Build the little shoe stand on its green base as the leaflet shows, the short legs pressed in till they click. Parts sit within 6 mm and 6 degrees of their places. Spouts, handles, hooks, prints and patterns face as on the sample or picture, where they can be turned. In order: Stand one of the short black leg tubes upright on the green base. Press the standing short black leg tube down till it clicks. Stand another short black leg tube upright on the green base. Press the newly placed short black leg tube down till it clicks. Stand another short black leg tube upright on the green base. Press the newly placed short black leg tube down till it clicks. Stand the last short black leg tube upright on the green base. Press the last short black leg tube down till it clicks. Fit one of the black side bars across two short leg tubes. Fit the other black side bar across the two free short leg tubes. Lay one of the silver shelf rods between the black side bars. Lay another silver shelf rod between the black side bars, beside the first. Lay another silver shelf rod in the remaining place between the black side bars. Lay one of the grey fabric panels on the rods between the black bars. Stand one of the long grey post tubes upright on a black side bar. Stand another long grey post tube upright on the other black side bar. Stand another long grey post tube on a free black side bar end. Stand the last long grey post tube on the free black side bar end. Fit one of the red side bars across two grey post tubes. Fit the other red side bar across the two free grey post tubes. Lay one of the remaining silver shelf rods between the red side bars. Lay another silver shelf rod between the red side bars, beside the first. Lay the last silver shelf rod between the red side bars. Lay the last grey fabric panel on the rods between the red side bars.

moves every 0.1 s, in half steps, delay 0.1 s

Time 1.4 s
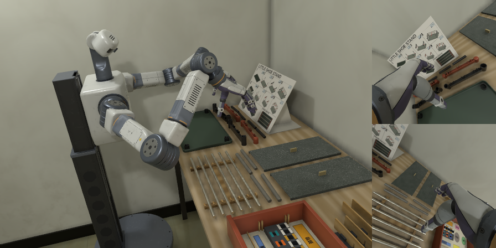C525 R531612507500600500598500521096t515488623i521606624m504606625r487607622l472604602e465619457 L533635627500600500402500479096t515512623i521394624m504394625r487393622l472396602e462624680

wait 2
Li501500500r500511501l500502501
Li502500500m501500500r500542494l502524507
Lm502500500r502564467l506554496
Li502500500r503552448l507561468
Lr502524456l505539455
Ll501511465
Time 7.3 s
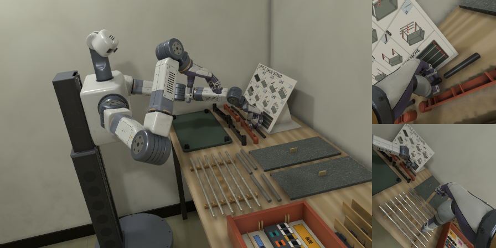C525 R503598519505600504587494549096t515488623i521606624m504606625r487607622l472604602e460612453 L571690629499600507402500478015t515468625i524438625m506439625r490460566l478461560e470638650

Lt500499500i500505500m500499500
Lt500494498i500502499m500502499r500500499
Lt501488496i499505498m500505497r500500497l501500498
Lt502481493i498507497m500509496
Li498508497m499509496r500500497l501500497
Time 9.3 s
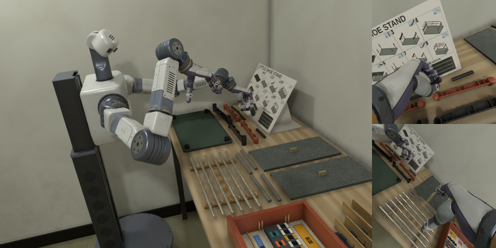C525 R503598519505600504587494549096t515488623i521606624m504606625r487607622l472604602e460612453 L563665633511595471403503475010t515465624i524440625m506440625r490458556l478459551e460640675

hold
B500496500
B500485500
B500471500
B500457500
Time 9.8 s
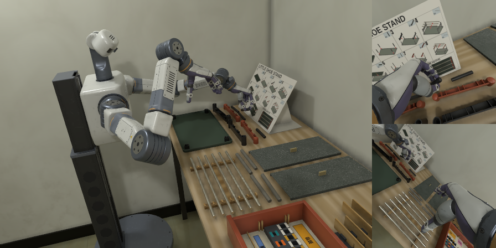C525 R503597518505600504587494549096t515488623i521606624m504606625r487607622l472604602e460612451 L563665632511595471403503475010t515465624i524440625m506440625r490458556l478459551e461640673

B500446500
B500440499
B500438499
B500440500
B500447500
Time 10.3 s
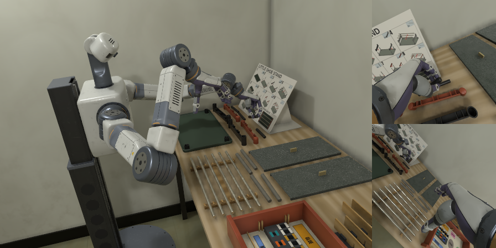C525 R510598486505600504587494549096t515488623i521606624m504606625r487607622l472604602e467612417 L570665600510595471403503475010t515465624i524440625m506440625r490458556l478459551e468640639

B500457500
B500470500
B500485500
hold
hold
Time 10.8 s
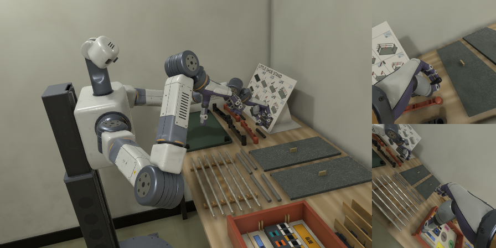C525 R514598469505600505587494549096t515488623i521606624m504606625r487607622l472604602e470612404 L574665583510595472403503475010t515465624i524440625m506440625r490458556l478459551e471640626

hold
hold
hold
hold
hold
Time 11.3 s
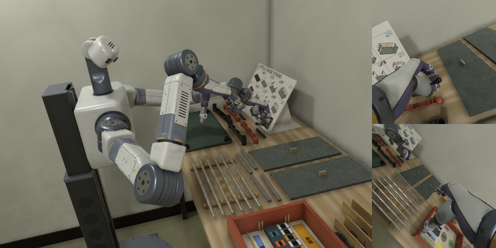C525 R513598470505600504587494549096t515488623i521606624m504606625r487607622l472604602e470612404 L573665584510595471403503475010t515465624i524440625m506440625r490458556l478459551e471640626

L499500502498500499500
L496498501492496492500
L491498502484490483500
L480498505475486477500
L469498506469484471500t501484495r500499499
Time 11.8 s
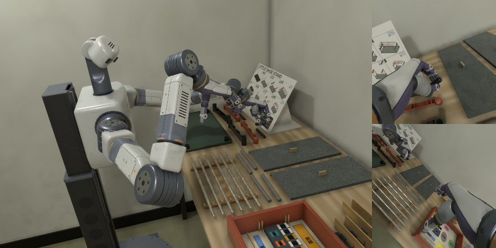C525 R514598470505600504587494549096t515488623i521606624m504606625r487607622l472604602e470612404 L573664584516593467404507472010t515465624i524440625m506440625r490458556l478459551e469642628

L456498511463484469500
L444498514459486468500
L432498521455490469500
L420498526452494470500
L412498534449498474500
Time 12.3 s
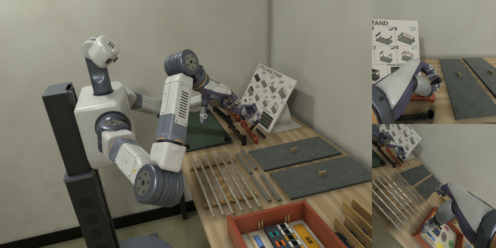C525 R514598470505600504587494549096t515488623i521606624m504606625r487607622l472604602e470612404 L562663586544571445412520456011t515466624i524440625m506440625r490457556l478459551e449659638

L407498537448502477500e374538542
L404502540447504483500e376516545
L404504540445506489500
L417506537450506494500
L433508533457508498500
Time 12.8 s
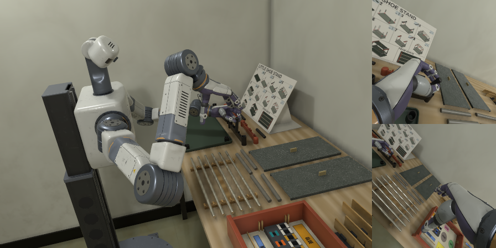C525 R513598470505600504587494549096t515488623i521606624m504606625r487607622l472604602e470612404 L538661594553528420415512448011t515466624i524440625m506440625r490457556l478459551e414666650

L456512523466508501500
L475514514475506501500
L490512506485502500500
hold
hold
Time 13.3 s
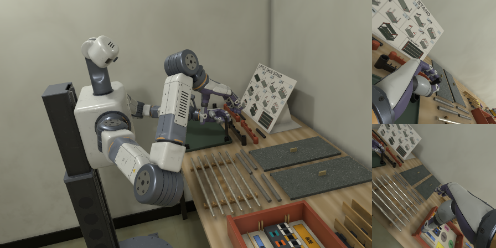C525 R514598470505600504587494549096t515488623i521606624m504606625r487607622l472604602e470612404 L529663598549509413413500451011t515466624i524440625m506440625r490457556l478459551e407660656

hold
L499508498499502502500
L499514496
L499516498499500502500
L501514498
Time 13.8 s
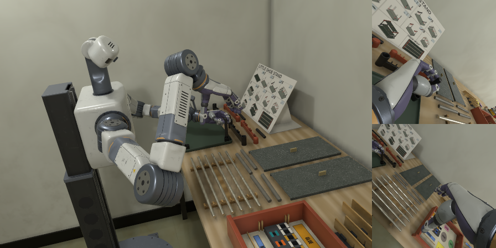C525 R514598470505600504587494549096t515488623i521606624m504606625r487607622l472604602e470612404 L529665598549509413413499451011t515466624i524440625m506440625r490457556l478459551e407660656

L500514500
L500514500
hold
hold
hold
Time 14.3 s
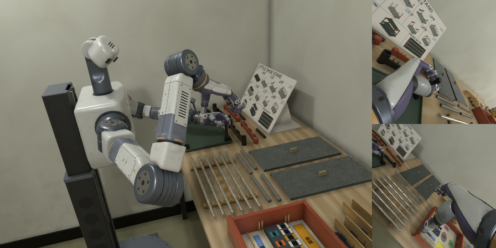C525 R514598470505600504587494549096t515488623i521606624m504606625r487607622l472604602e470612404 L529667598549509413413499451011t515466624i524440625m506440625r490457556l478459551e407660656

L500508500
L500516500
L500520500
L500516500
L500510500
hold
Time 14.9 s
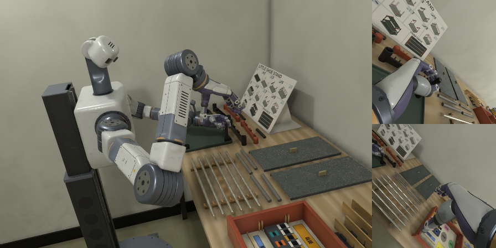C525 R513598470505600504587494549096t515488623i521606624m504606625r487607622l472604602e470612404 L529671598549509413413499451011t515466624i524440625m506440625r490457556l478459551e408660656

hold
Lt502488496i499507497m500507497
L500498500t501496499i499502499m500502499
Lt500501500i500499500m500499500
L499496502t500503500i500496500m500497500
L496488505t500505500i500495500m500495500
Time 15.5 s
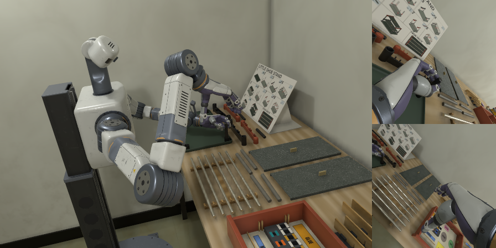C525 R513598470505600504587494549096t515488623i521606624m504606625r487607622l472604602e470612404 L529671598549509413413499451013t515467625i524440625m506439625r490457556l478459551e408660656

L493478511t500511500i500489500m500488500r500502504l500500503
L492472514502500501500t500509500i500492500m500491500r500501503l500501503
L491470516505502504500m500495500r500502507l501502506
L496472513517504507500r500501504l500501504
L502476509530506510500l500500503
